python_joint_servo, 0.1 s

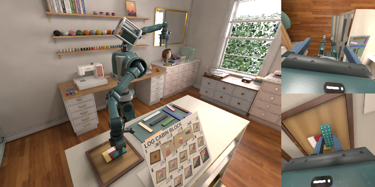R joints -58 20 97 66 -125 94 -106, -244 -646 918, 0 1 -100, 15 -99 -1, 29. L joints 141 6 -132 48 -33 104 -151, 513 117 1386, 0 0 -100, 0 -100 0, 110. Torso joints 498. Base. Camera -339 -1169 1555, 36 82 -45, 91 -41 0
right.servo_j([-1.005, 0.346, 1.688, 1.149, -2.181, 1.632, -1.847])
right.gripper.move(0.029)
left.servo_j([2.455, 0.108, -2.312, 0.837, -0.570, 1.814, -2.633])
left.gripper.move(0.110)
torso.move(0.498)
base.move(0.000, 0.000, 0.000)

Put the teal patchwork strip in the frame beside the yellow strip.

right.servo_j([-1.036, 0.401, 1.703, 0.996, -2.177, 1.589, -2.003])
right.gripper.move(0.023)
left.servo_j([2.454, 0.106, -2.312, 0.833, -0.570, 1.817, -2.634])
torso.move(0.497)
